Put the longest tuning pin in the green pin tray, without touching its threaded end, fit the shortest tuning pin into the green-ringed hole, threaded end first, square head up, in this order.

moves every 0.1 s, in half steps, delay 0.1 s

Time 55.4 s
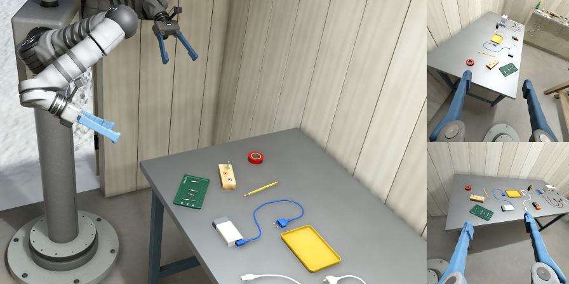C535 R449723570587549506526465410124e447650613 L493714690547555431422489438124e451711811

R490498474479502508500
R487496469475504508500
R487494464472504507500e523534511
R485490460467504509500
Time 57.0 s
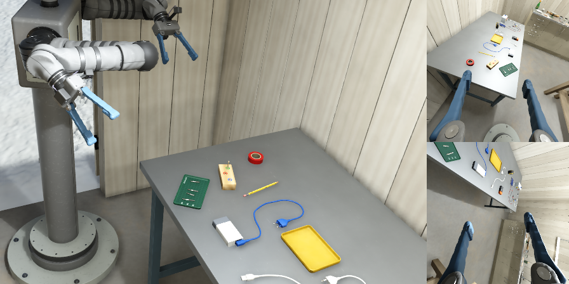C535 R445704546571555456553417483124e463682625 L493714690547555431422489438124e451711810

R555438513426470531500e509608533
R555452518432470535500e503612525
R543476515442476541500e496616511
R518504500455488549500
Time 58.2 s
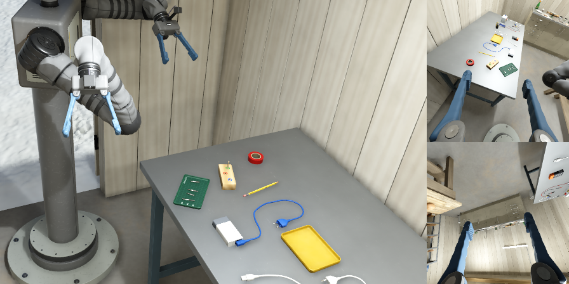C535 R436704537511560421599502516124e451739615 L493714690547555431422489438124e451711811

R422468482462538574500
R437454493458536574500
R453444505453534574500e373568421
R470436517448532576500
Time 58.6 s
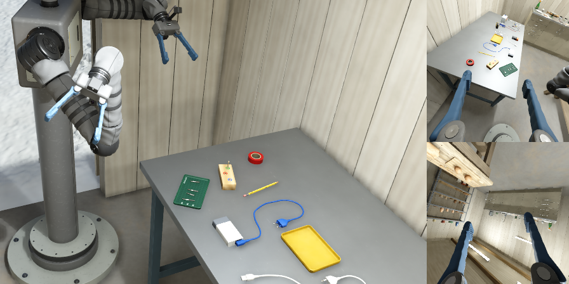C535 R423698534471537412589544489124e434755603 L493714690547555431422489438124e451711811

R487434528447530583500
R500432542456532606500e362530426
R507434552474546630500e372516433
R510442557495562642500e393504445
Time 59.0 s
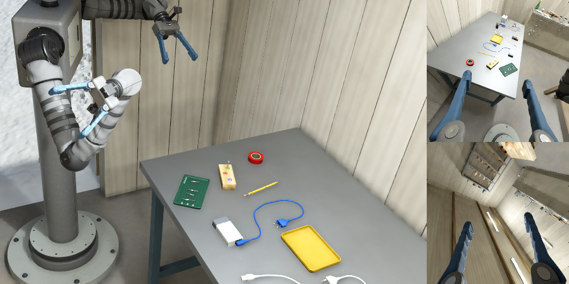C535 R421687539448490415552575459124e412763590 L493714690547555431422489438124e451711811

R512452557511578639500e418500459
R518462556521588626500e434496470
R525470557522596616500e445494473
R536476560520604606500e448492474
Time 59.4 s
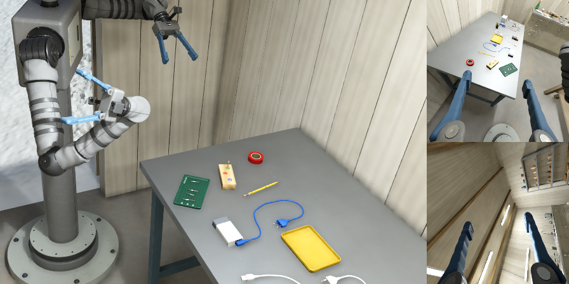C535 R423679548441448439466585461124e396764582 L493714690547555431422489438124e451711811

R546482567516610599500e450490475
R559488576511616592500e452486474
R581494599499626585500e456482473
R623496658471636583500e467470465
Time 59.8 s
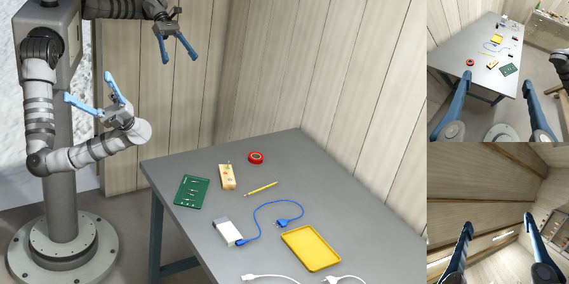C535 R431676560450420468414550509124e388762578 L493714690547555431422489438124e451711811

R669512736431636573500e485454456
R699550797396620561500e504440449
R700606814374600547500e519430447
R687668792364586535500e520424446
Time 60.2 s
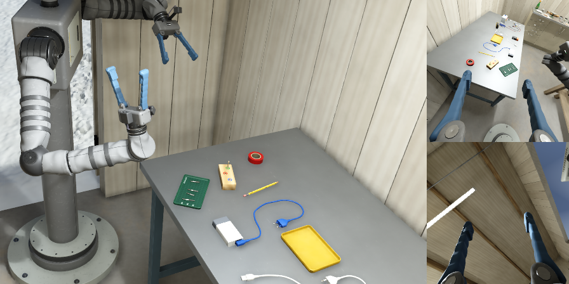C535 R458679598485406530425530558124e385757572 L493714690547555431422489438124e451711811

R668726743359578521500e519420447
R646766687356570510500
R616766635360552501500
R576714599380526500500
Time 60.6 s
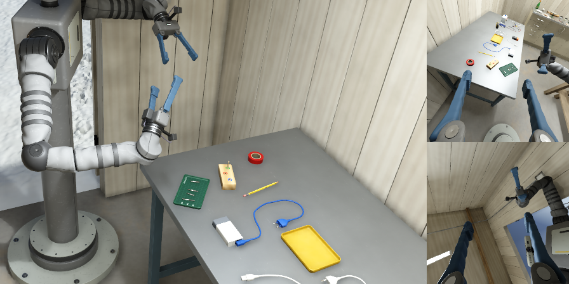C535 R485715639521454586445567549124e390746566 L493714690547555431422489438124e451711810

R543640579408504507500e550438480
R519578571431490513500e557450490
R511546564443488516500e559456498
R511532555448490516500e560456500
